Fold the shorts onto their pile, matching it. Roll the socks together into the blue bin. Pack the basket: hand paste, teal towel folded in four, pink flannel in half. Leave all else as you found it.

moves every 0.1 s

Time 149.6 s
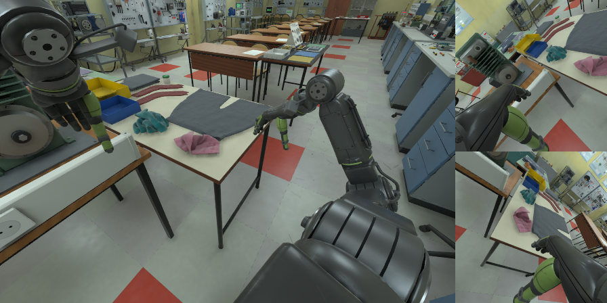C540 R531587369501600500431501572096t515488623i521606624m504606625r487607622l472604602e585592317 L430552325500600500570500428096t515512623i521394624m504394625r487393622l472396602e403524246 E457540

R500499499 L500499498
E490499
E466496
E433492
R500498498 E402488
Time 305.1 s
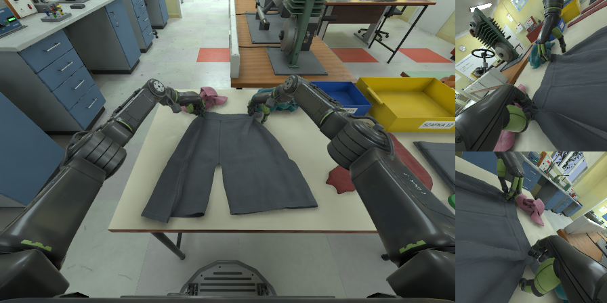C550 R528625402495600505430493571050t515514625i521579625m504579625r488579622l472581610e565570311 L465620403520597516426526438000t510450619i522443625m504438627r488449622l473447609e426576308 E500550

R503499497500501500500
R502499497500501500500
R502499497500502500500
hold
hold
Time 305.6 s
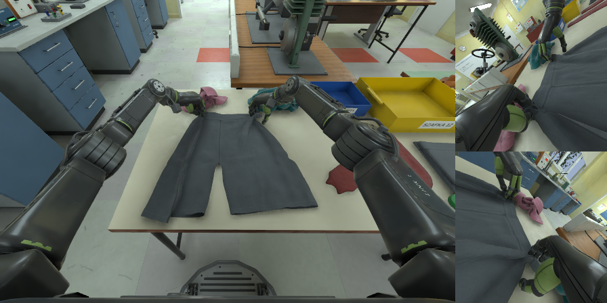C550 R529626402495600505432493573050t515514625i521579625m504579625r488579622l472581610e567570311 L465620403520597516426526438000t510450619i522443625m504438627r488449622l473447609e426576308 E500550

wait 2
R500498498
R500498497
hold
R500498497
hold
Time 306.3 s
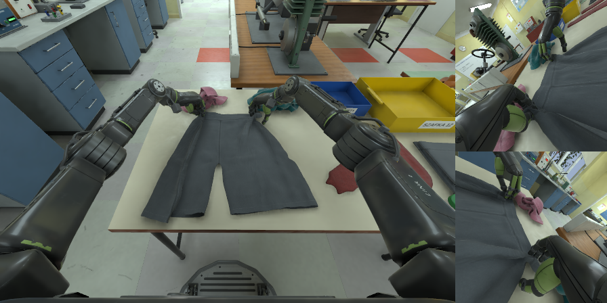C550 R529625402495600505432493573050t515514625i521579625m504579625r488579622l472581610e568570311 L466620403520597516426526438000t510450619i522443625m504438627r488449622l473447609e426576308 E500550

hold
R504485494500499500500
R508471489501498501500
R508466486502497502500
R506470484501497501500
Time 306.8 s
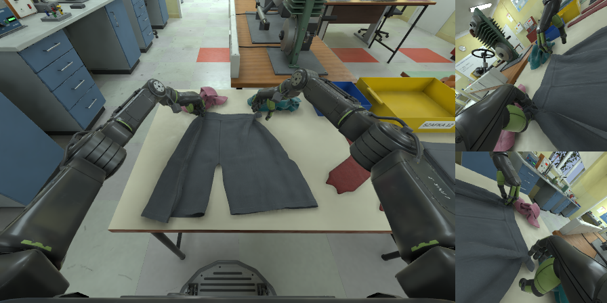C550 R532616398494600507430491571050t515514625i521579625m504579625r488579622l472581610e577568308 L466620403520597516426526438000t510450619i522443625m504438627r488449622l473447609e426576308 E500550

R501476482500496500500
R496481479500494500500e517492495
R490484475499493499500
R486485471498493498500
R480486468498493498500
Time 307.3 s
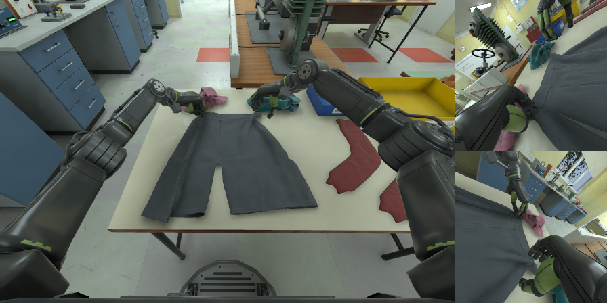C550 R529606387495600505423493564050t515514625i521579625m504579625r488579622l472581610e587564305 L465620403520597516426526438000t510450619i522443625m504438627r488449622l473447609e426576308 E500550

R476487466499493498500
R472488463499492498500
R469489461498492498500
R467491460498492498500e499495501
R466493459498492498500e496495503
